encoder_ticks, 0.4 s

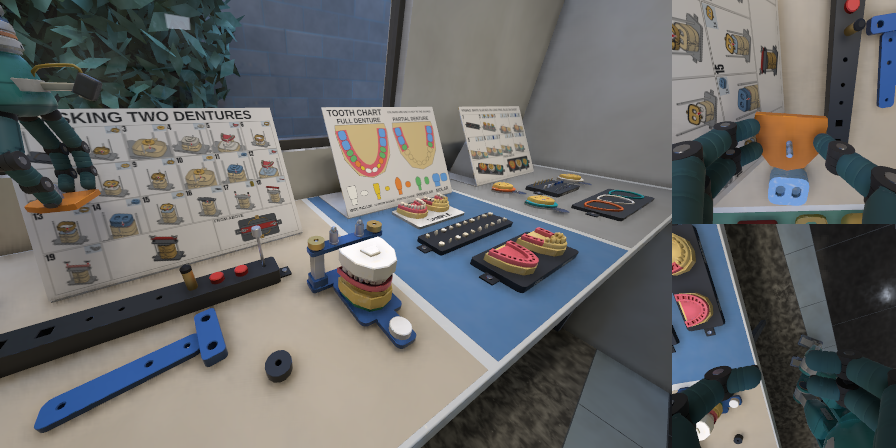R joints 67 100 -49 124 -74 90 22, 333 -361 1041, 0 0 -100, -93 -36 0, 34, tips 0 -27 130, 12 25 130, -12 25 131. L joints 84 77 -76 89 -81 83 -126, 490 366 974, 0 -1 -100, -91 -41 0, 45, tips 0 35 145, 12 -29 146, -12 -26 146. Torso joints 486. Base. Head 0 28. Camera 199 -1 1070, 88 0 -47, 0 -100 0
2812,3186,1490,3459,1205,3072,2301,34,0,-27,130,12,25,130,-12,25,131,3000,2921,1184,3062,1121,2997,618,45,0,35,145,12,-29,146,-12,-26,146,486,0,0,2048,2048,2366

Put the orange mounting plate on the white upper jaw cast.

2813,3184,1490,3458,1204,3073,2302,35,0,-26,130,12,25,130,-12,25,131,2999,2921,1184,3061,1121,2996,617,30,0,25,143,12,-21,144,-12,-19,145,486,2,-8,2039,2048,2366
